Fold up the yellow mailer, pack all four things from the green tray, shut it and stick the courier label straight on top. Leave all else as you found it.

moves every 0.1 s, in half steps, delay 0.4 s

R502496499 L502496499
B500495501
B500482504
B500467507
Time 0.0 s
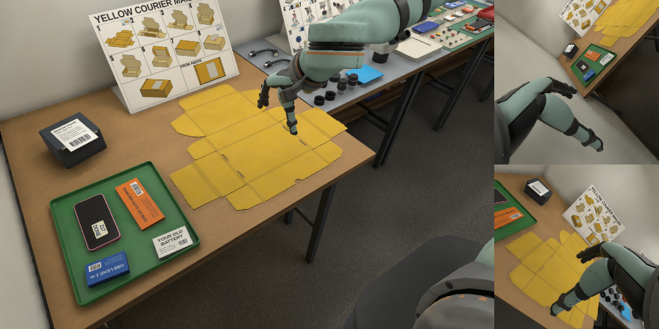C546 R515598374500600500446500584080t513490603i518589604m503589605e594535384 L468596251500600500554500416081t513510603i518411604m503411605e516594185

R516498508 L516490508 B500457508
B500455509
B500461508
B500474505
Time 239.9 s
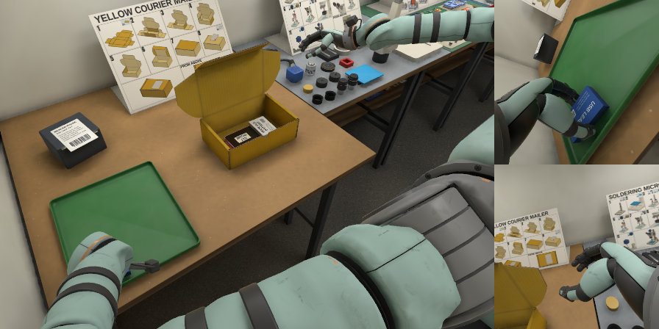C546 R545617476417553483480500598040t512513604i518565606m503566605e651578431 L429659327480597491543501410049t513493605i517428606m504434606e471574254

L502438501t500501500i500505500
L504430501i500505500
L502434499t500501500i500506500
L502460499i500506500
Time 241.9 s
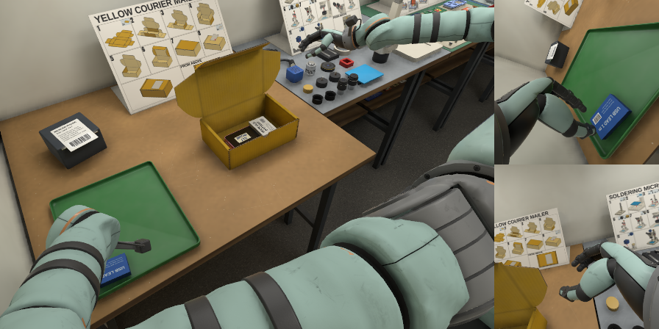C546 R544617476417553483480500598040t512513604i518565606m503566605e651578431 L429642327480597490543500410032t513492605i517458605m504438605e471561252

Lt500492500m500505500
Lt500492500m500505500
Lt500492500m500505500
Lt500492500m500505500
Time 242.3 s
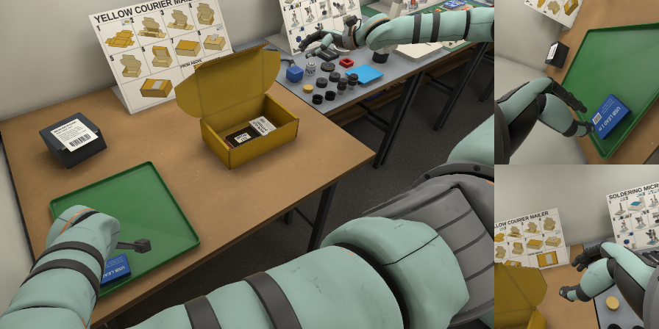C546 R544617476417553483480500598040t512513604i518565606m503566605e651578431 L429642327480597490543500410023t513488605i517460605m504444605e471561252

Lt500493500m500505500
Lt500493500m500505500
Lt500498500i501492501m500496500
Lt500506500i500484501m500489500
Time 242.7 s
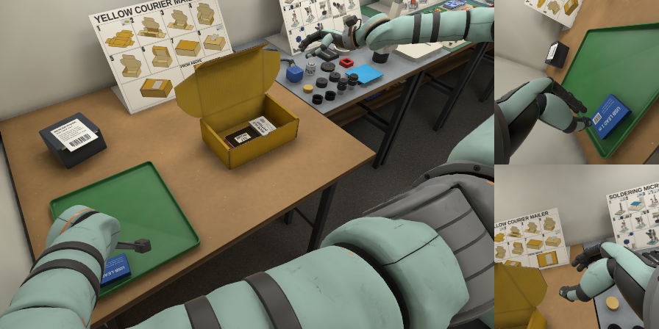C546 R544617476417553483480500598040t512513604i518565606m503566605e651578431 L429642327480597490543500410011t513478605i517460605m504450605e471561252

Lt500513500i500479501m500483500
Lt500517500i500479500m500482500
Lt500518500i500478499m500482500
Lm500487500
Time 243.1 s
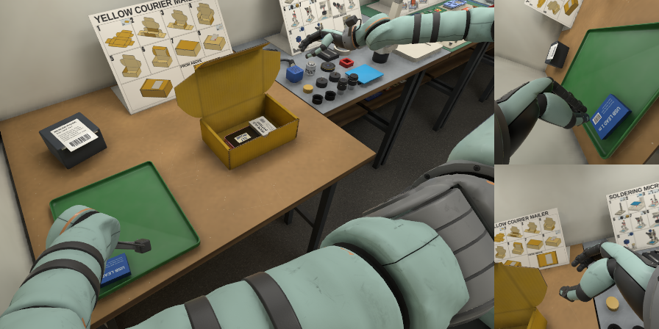C546 R544617476417553483480500598040t512513604i518565606m503566605e651578431 L429642327480597490543500410004t513472605i517457606m504452605e471561252

hold
Lt500504499
hold
hold
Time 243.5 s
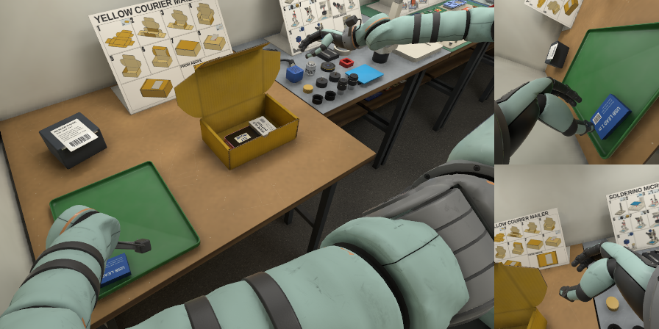C546 R544617476417553483480500598040t512513604i518565606m503566605e651578431 L429642327480597490543500410046t513490605i518432606m504431606e471561252

L502502499
L503522497503498497500
L503542495504496493500
L503550495504496493500
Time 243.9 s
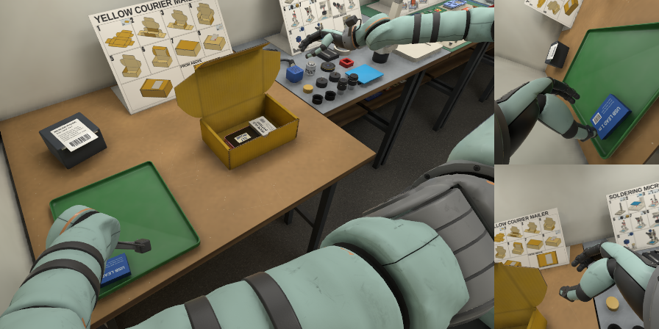C546 R544617476417553483480500598040t512513604i518565606m503566605e651578431 L429642327480597490543500410057t513495604i517426606m504426606e471561252

L503548495504496493500
L503538497
L502530499
L502524501
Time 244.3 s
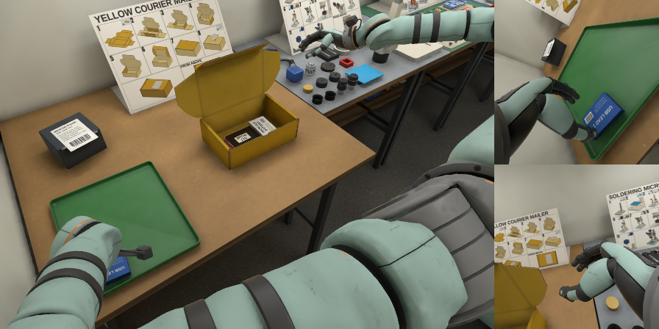C546 R545617476417553483480500598040t512513604i518565606m503566605e651578431 L429649327484598492544500410057t513496604i517426606m504426606e471564252

L501516502
L501506502
hold
L501502498i501499500
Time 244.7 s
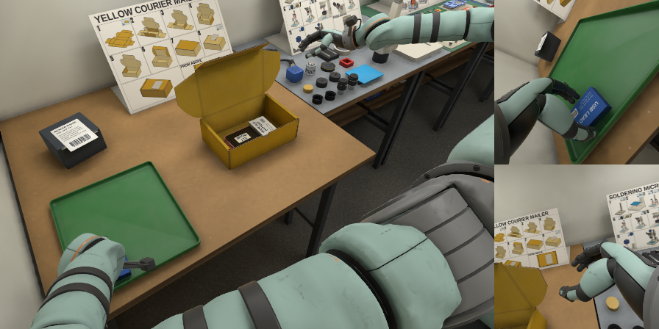C546 R544617476417553483480500598040t512513604i518565606m503566605e651578431 L430658326486599493546500411057t513495604i517426606m504426606e471571253

hold
Li501498500
Lt500495500i501503500m500503500
Lt500494500i500505500m500505500
Lt500494500
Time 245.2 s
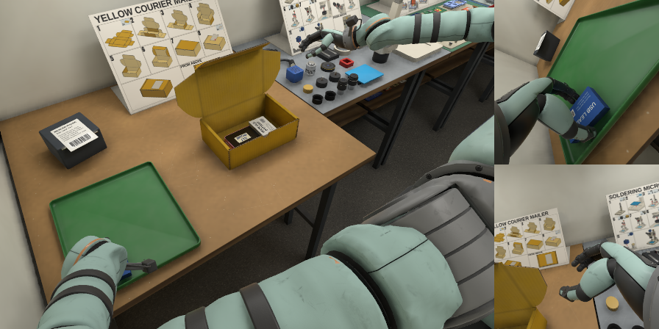C546 R545617476417553483480500598040t512513604i518565606m503566605e651578431 L429659327486599494546501411056t513496604i517427605m504426606e470573254

Lt500495500i500505500m500505500
Lt500495500i500505500m500505500
Lt499500500m500505500
Lt500501500m500500499
Li500505500
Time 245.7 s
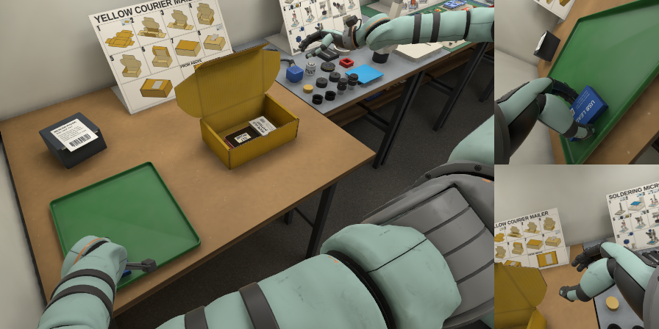C546 R545617476417553483480500598040t512513604i518565606m503566605e651578431 L429659327486599494546501411048t513491604i517428605m504430606e470573254

hold
Li500502500
Lt500493500i500504500m500502500
Lt500487499i500508500m500505500
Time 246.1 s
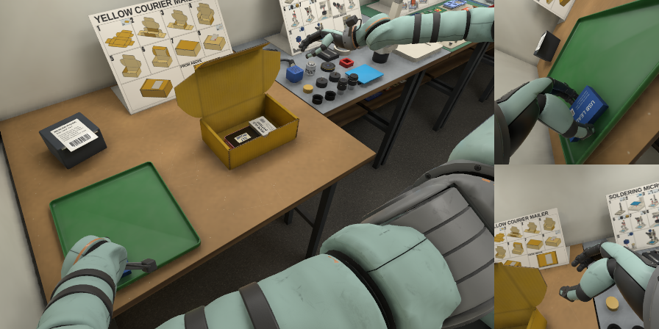C546 R545617476417553483480500598040t512513604i518565606m503566605e651578431 L429659327486599494546501411048t513491604i517429605m504432605e470573254

Lt501482498i500511499m500506499
Lt501485498i500511499m500507499
L503500497t501485498i500512499m500509499
L503490497
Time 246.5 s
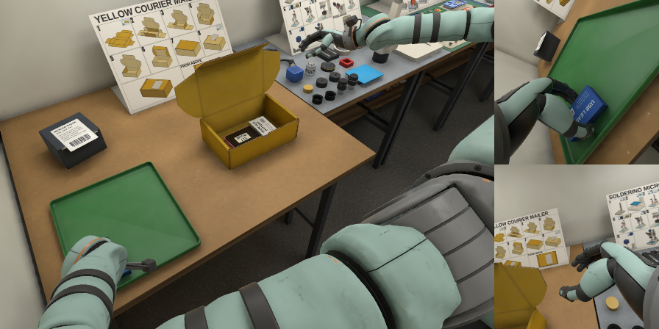C546 R545617476417553483480500598040t512513604i518565606m503566605e651578431 L429659327486599494546501411046t513489604i517429605m504431605e470573254

L501474496
L501450498t500484497
L502436499
L504430499
L504436501
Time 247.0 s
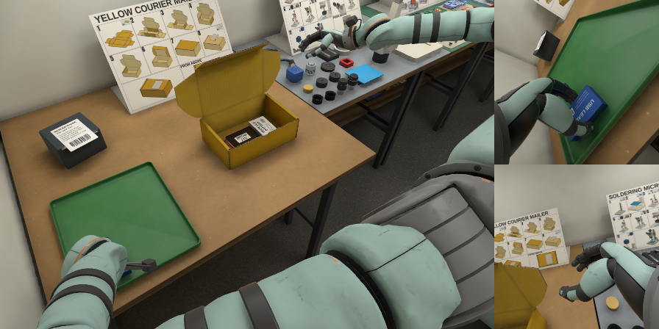C546 R544617476417553483480500598040t512513604i518565606m503566605e651578431 L430659327486599493546500411043t513488605i517432605m503432605e471573254

L502462499
hold
hold
hold
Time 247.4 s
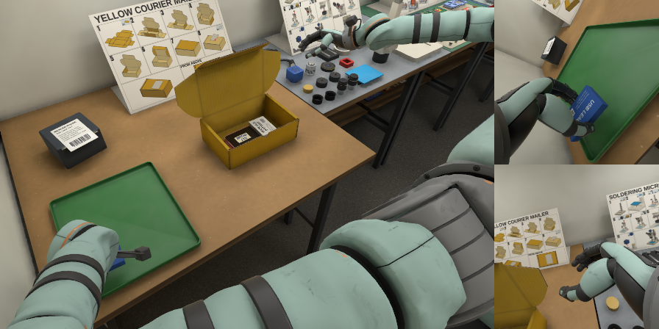C546 R544617476417553483480500598040t512513604i518565606m503566605e651578431 L429646326486599493546500411043t513488605i517433605m503433606e471563252

L519464507
L539436518500498500500
L568450539500496500500
L594478560500496500500e488514522
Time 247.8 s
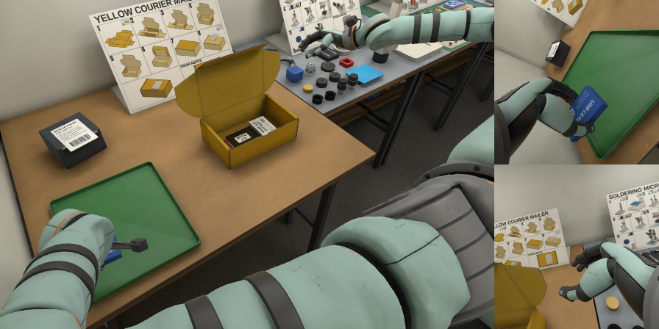C546 R544617476417553483480500598040t512513604i518565606m503566605e651578431 L429642326486599493546500411043t513488605i517433605m503433606e472560251

L604492569500496500500
L605496571500496500500
L603496571500496500500
L603496571501496498500
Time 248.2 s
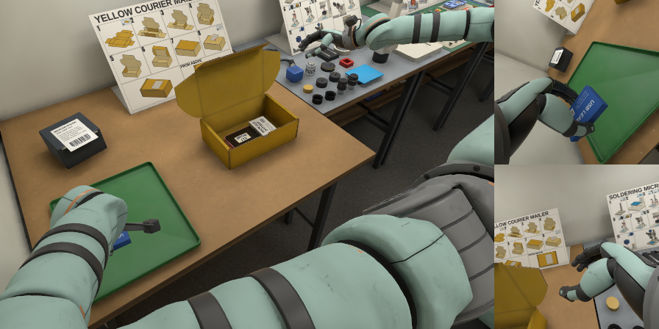C546 R545617476417553483480500598040t512513604i518565606m503566605e651578431 L438634331486599493547500412043t513488605i517433605m503433606e473556251

L596496577501496498500
L581496585500496500500
L566498596
L552498603500498500500
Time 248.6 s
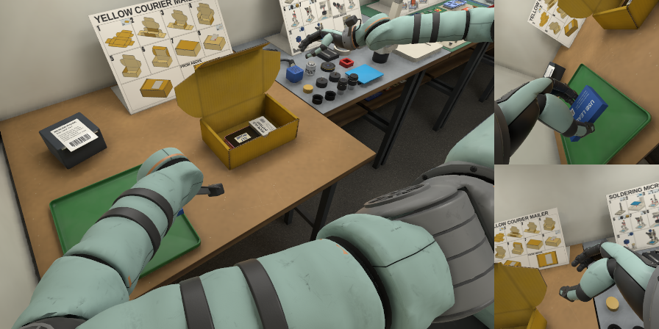C546 R544617476417553483480500598040t512513604i518565606m503566605e651579431 L460633347486599492550500413043t513488605i517433605m503433606e468566260

L540498606
L536498607502498501500
L536498607e534516613
L535498604502498501500
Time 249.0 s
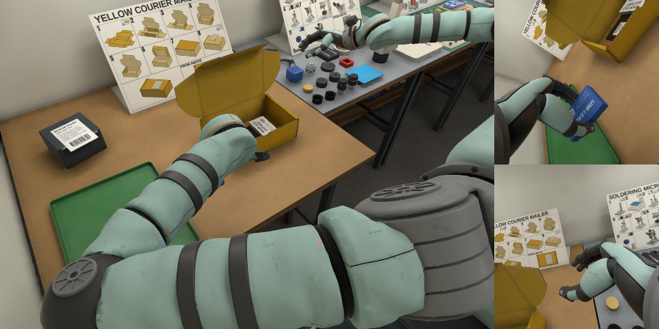C546 R545617476417553483480500598040t512513604i518565606m503566605e652579431 L477633363487599492552500415043t513488605i517433605m503433606e465582282

L534498606502498501500
L532500606
L532500608502498501500
L529508601
